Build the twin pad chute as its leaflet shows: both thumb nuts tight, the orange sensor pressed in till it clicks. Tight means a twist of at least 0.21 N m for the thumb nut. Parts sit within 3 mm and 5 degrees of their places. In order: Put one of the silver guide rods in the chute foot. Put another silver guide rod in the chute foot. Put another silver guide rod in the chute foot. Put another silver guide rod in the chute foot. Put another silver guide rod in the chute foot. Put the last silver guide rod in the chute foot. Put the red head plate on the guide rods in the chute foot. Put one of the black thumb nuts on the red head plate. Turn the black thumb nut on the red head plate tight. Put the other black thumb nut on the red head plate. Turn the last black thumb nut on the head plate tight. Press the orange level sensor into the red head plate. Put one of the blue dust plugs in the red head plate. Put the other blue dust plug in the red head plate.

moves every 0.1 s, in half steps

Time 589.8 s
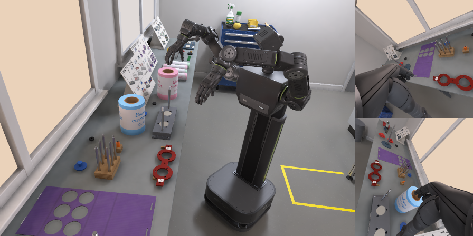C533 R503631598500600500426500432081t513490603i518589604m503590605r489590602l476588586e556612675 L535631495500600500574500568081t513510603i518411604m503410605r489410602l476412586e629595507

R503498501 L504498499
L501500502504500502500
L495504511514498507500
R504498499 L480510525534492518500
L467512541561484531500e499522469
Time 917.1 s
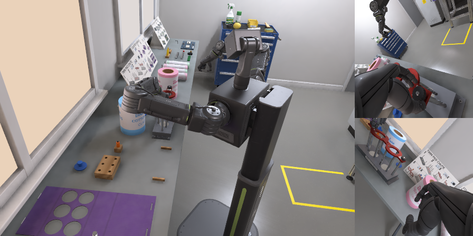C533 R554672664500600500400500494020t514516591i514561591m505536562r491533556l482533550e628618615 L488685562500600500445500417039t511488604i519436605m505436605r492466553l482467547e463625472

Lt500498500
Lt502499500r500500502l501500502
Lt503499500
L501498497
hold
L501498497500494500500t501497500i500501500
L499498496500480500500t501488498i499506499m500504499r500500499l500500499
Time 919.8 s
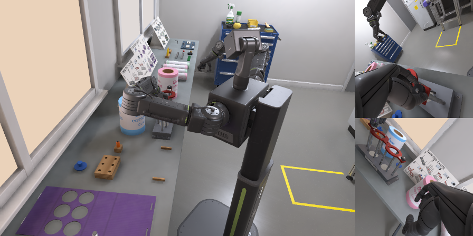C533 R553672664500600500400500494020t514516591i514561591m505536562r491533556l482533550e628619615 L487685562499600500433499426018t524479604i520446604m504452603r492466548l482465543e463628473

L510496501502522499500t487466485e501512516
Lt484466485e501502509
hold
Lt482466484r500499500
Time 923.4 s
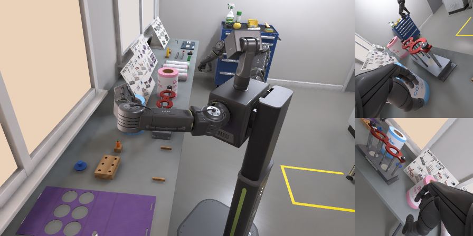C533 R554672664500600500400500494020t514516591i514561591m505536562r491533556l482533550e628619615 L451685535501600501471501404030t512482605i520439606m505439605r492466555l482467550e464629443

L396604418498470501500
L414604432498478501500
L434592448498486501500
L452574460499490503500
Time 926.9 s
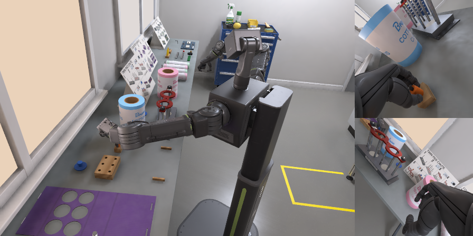C533 R554672664500600500400500494020t514516591i514561591m505536562r491533556l482533550e628619615 L430722521500600500489500401013t513474605i520449606m505448605r492466555l482467550e464647442

Lm500503499
Li499507498m500504498l501500498
Lr500500498l501499498
Lr500500498
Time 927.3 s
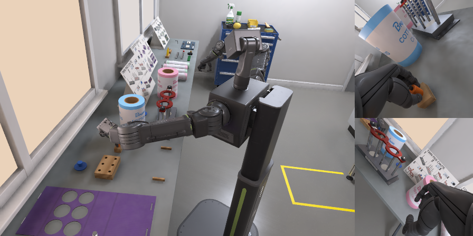C533 R554672664500600500400500494020t514516591i514561591m505536562r491533556l482533550e628619615 L430722521500600500489500401011t512473604i520450606m505449604r492467552l483467547e464647442

Lm500504499r500500498l500500498
Lt502490497r500500498l500500498
Lr500500498
L501496497r500500498l500500498
L501488497r500499498l500499499
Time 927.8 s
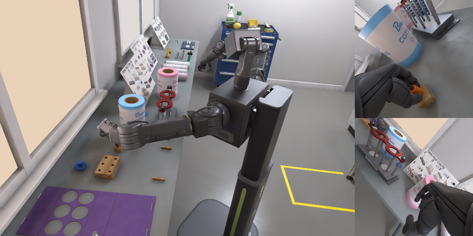C533 R554672664500600500400500494020t514516591i514561591m505536562r491533556l482533550e628619615 L430721521500600500489500401011t512473604i520450606m505449605r492467550l482467544e464647442

L501474497i499507497l500499499
L502458499t502489497
L504438502
L509418506i498507498m500504498r499499499l500499499e499460491
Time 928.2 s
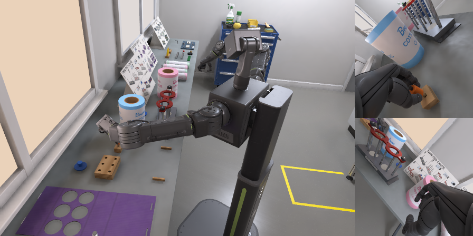C533 R554672664500600500400500494020t514516591i514561591m505536562r491533556l482533550e628619615 L430715521500600500489500401011t512473604i521450605m505449605r492466548l482466544e464644441

L520404520e498452494
L535392539t502488497i498508498m500505498e499446503
L549386556r500499499e497442517
L559382567
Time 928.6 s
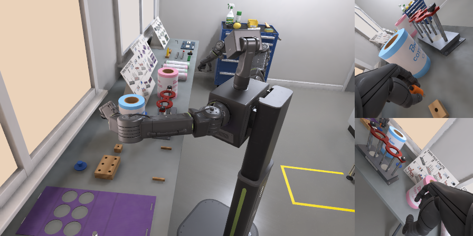C533 R554672664500600500400500494020t514516591i514561591m505536562r491533556l482533550e628619615 L435698526499600500490500401011t512473605i520450606m505449605r491465547l482465543e464635440

L562380572
L563380573
L569386579e498440552
L578396590e499440568
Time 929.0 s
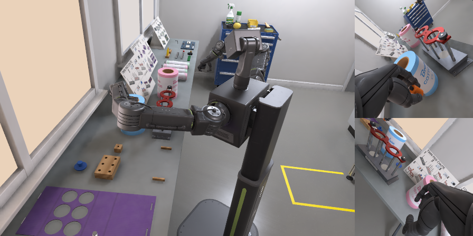C533 R554672664500600500400500494020t514516591i514561591m505536562r491533556l482533550e628619615 L446678539500600500490500401011t512473605i520450606m506449605r492464547l482465543e464625446

L588418600e502442583
L595446612e505450598
L602474622e509458612
L608496627e516464626
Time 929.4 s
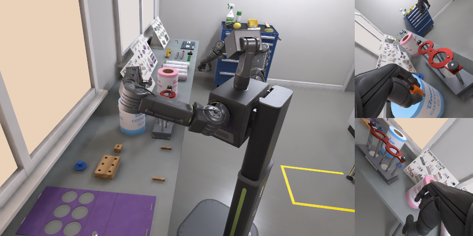C533 R554672664500600500400500494020t514516591i514561591m505536562r491533556l482533550e628619615 L461667558500600499490499401011t512473605i520450606m506449605r492464547l482465543e465616462

L608512627e522476632
L604520621e529486627
L592524607e532496618
L581526593e535502604
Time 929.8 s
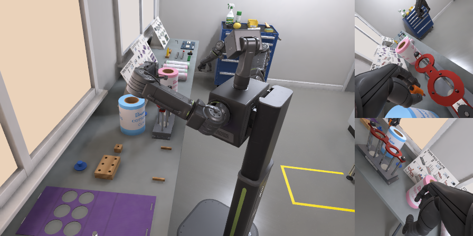C533 R554672664500600500400500494020t514516591i514561591m505536562r491533556l482533550e628619615 L479669579500600499489499401011t512473605i520450606m506449605r492464547l482465543e469612483

L567524576e533506586
L554518560e528510568
L540512546e523510552
L527508530e517508537
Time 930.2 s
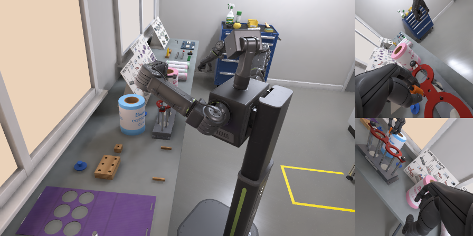C533 R554672664500600500400500494020t514516591i514561591m505536562r491533556l482533550e628619615 L489673591500600499489499401011t512473605i520450606m506449605r492464547l482465543e475612496

L515506516e511506524
hold
hold
hold
hold
